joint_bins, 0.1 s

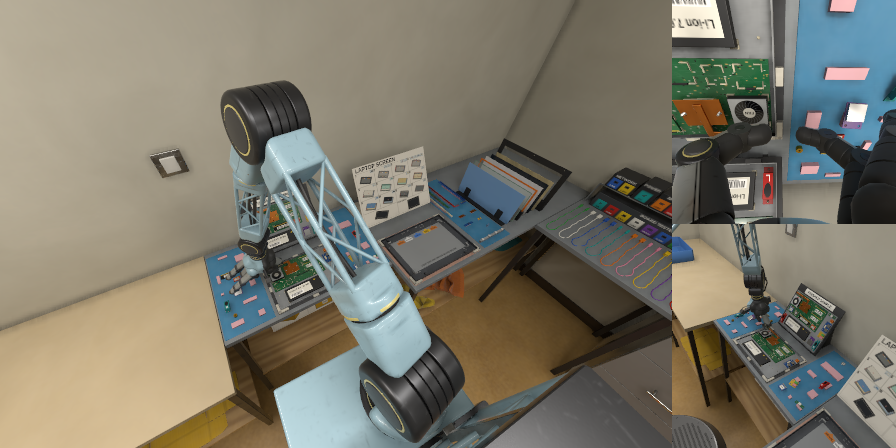R joints -12 46 6 117 -38 7 -37, 654 181 42, 19 5 -98, -1 100 5, 29, tips 0 -27 158, 30 125 157, 0 25 160, -30 124 157. Torso joints 563. Base. Camera 12 168 935, 62 -30 -72, -44 -90 0

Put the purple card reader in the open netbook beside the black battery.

116 128 119 129 130 121 134 49 128 128 128 128 128 128 128 128 128 128 128 128 128 128 128 128
